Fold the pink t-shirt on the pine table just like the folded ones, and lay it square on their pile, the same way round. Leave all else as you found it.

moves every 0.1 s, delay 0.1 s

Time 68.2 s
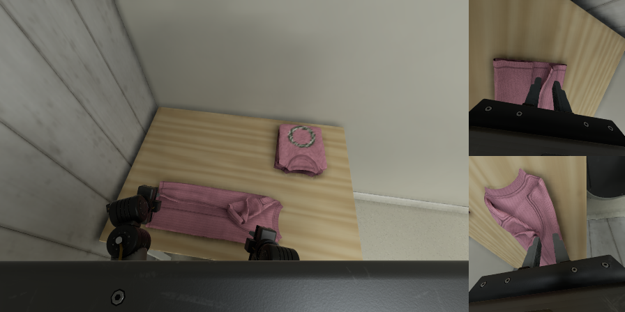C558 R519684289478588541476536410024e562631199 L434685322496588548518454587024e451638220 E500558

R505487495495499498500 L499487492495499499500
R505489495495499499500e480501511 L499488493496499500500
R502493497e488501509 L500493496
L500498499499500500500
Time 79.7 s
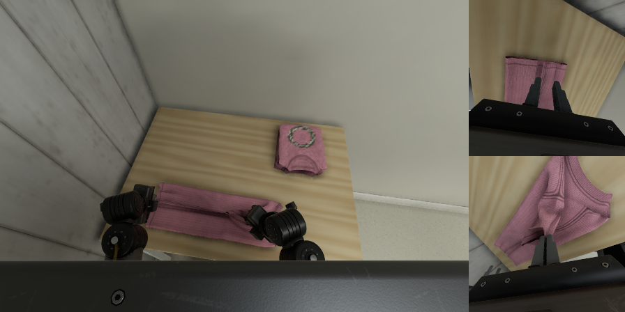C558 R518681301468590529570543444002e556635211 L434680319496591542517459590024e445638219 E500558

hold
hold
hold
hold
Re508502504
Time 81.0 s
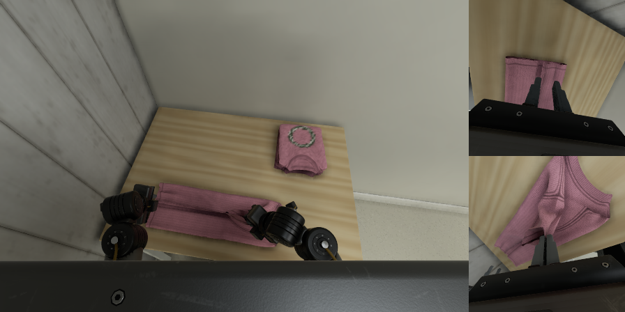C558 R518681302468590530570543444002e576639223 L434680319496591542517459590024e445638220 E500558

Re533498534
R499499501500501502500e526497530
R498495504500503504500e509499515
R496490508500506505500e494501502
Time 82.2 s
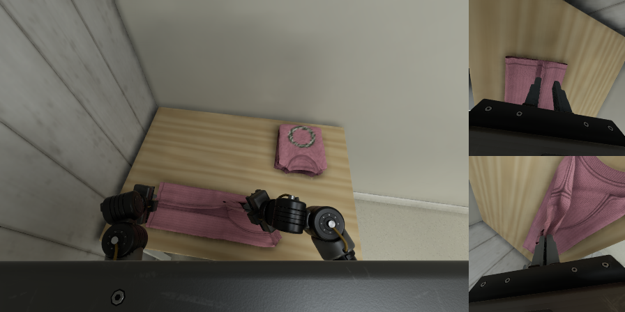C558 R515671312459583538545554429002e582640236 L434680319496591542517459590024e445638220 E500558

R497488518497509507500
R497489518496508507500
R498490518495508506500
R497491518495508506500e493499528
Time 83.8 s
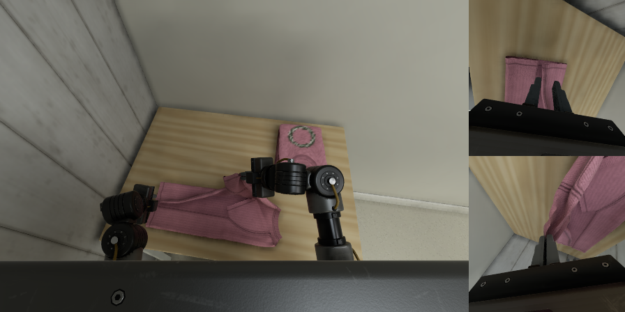C558 R512659333451577542505550413002e564639255 L434680319496591542517459590024e445638220 E500558

hold
hold
hold
hold
R504505508500498498500
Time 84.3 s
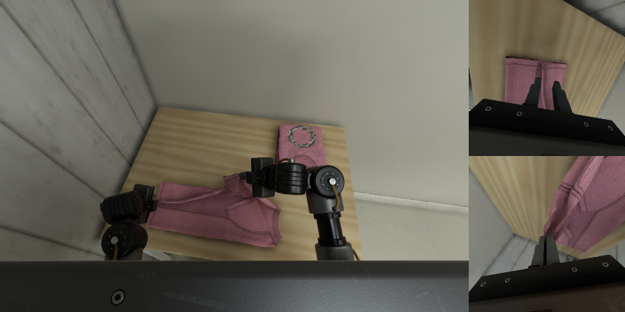C558 R512659333451577542505550413002e564639255 L434680319496591542517459590024e445638220 E500558

R508510516500497496500
R511513519501496495500
R511512517501496495500
R510512513501495494500
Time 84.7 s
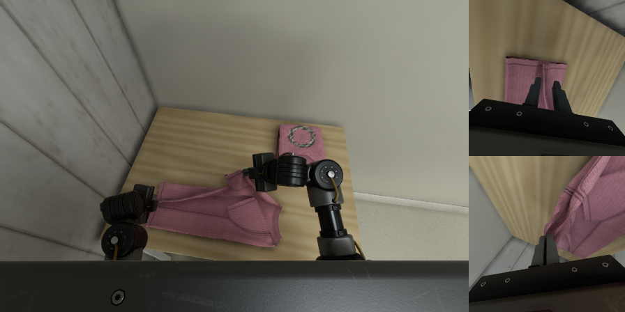C558 R515663338453579540510550414002e566638259 L434680319496591542517459590024e445638219 E500558

R509511510501495494500
R509511506501495494500
R508510504501495494500
R507509500501496495500
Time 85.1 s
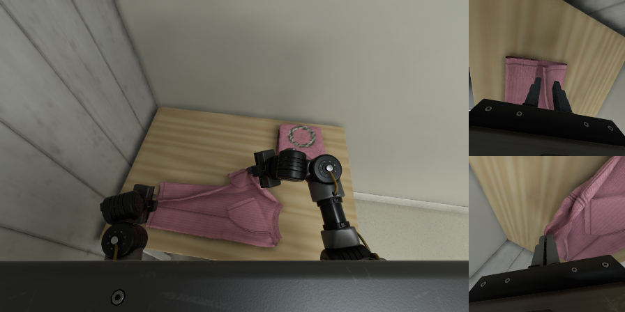C558 R519668343458582538522550416002e570637263 L434680319496591542517459590024e445638220 E500558

R506508495501497496500
R503507485
R502506477500499499500
R500506474501498499500
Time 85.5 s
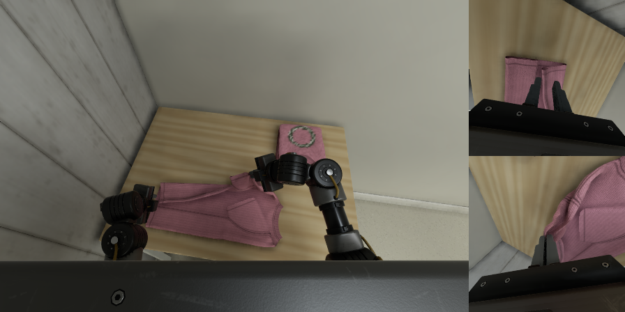C558 R521671339460584537527549417002e573638261 L434680319496591542517459590024e445638219 E500558

R499507475502497497500
R498509477503496496500
R498511479503495495500
R498511480504495495500
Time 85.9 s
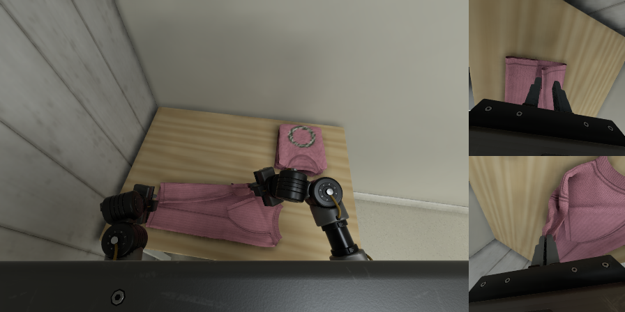C558 R521675329462585538533550420002e576640250 L434680319496591542517459590024e445638220 E500558

R498512480504495495500
R498513481504494496500
R498513484504494496500
R498514486504495496500
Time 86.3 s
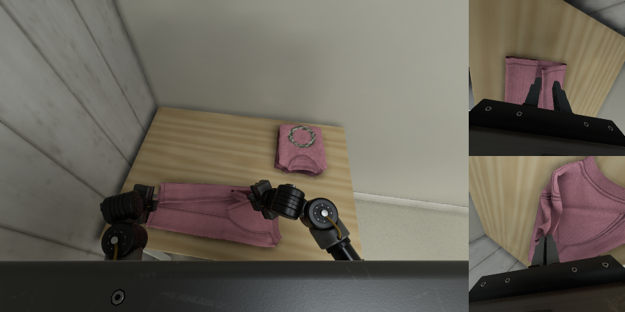C558 R520680322465585539543552426002e585639243 L434680319496591542517459590024e445638220 E500558

R498515488503495497500
R499516489503495498500
R499516490503496498500e515496500
R499516491503496497500
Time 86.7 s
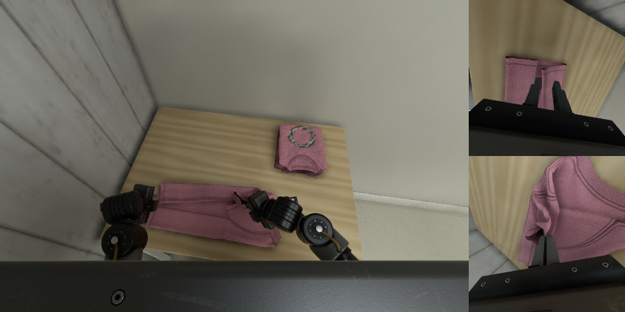C558 R519686316466585541550553432002e592638240 L434680319496591542517459590024e445638219 E500558

R500516492503496497500
R499516493503496498500
R499514494503497498500
R500509497502498499500
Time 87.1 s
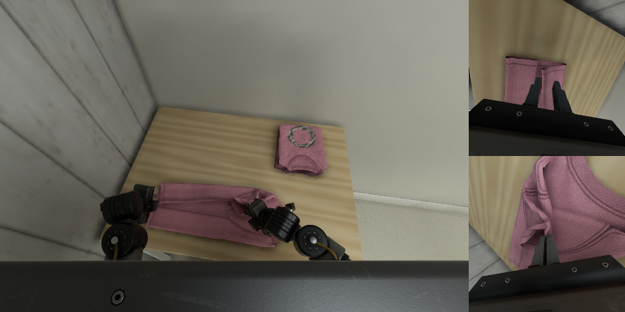C558 R519693313466584542556554437002e596637240 L434680319496591542517459590024e445638219 E500558

hold
hold
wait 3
R500499500500500500524
R500498499
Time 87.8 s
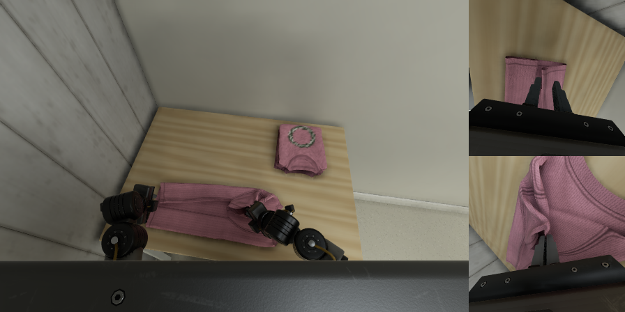C558 R519695313466584543557554438002e596637240 L434680319496591542517459590024e445638219 E500558

R500497499
R501496499
R502494497
R503492494
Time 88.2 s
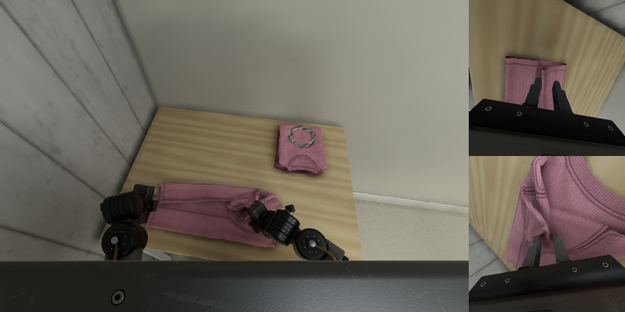C558 R519694313466584543557554438025e597637240 L434680319496591542517459590024e445638219 E500558

R504490492499499500500
R506488492
R506487492
R506487491499500500500
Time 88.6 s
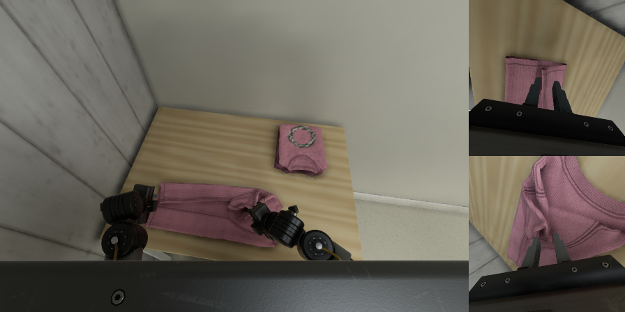C558 R521689310466584542557554438026e599636238 L434680319496591542517459590024e445638220 E500558

R506487490
R506487490499500500500
R505487491499499500500e509496497
R505488492499499500500e508496498
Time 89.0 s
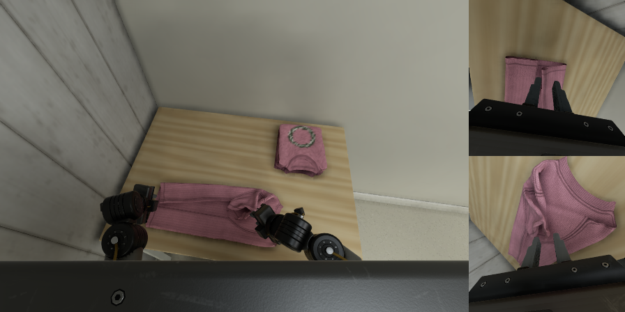C558 R523685306466585541557553438026e602635234 L434680319496591542517459590024e445638219 E500558

R505490493e507497497
R504491493
R503494496
hold
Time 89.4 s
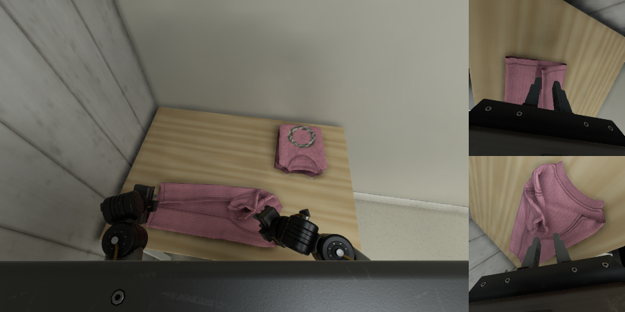C558 R525680303466585540558553438026e605634233 L434680319496591542517459590024e445638219 E500558

hold
hold
hold
R497502503500497497500
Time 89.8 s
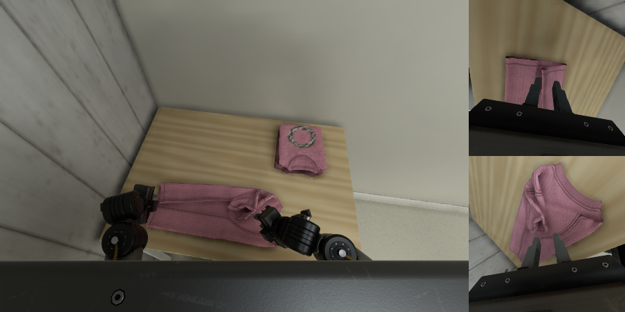C558 R526679302466585540558553438026e605634233 L434680319496591542517459590024e445638219 E500558

R494503506501493494500
R491505509502490492500
R491505510503490491500
R490506510503489490500
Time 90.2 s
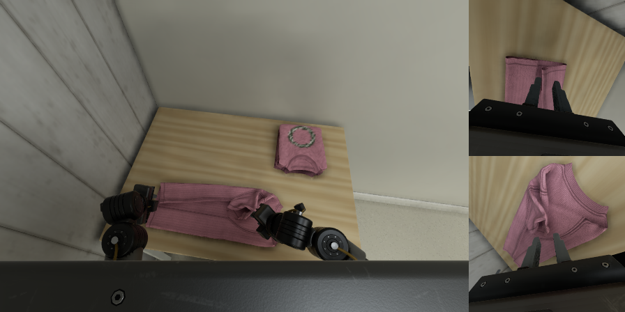C558 R523681305469587538568548445026e603635238 L434680319496591542517459590024e445638220 E500558

R491506510503488490500
R490506511503488490500
R490506511504488490500
R489506512504488489500
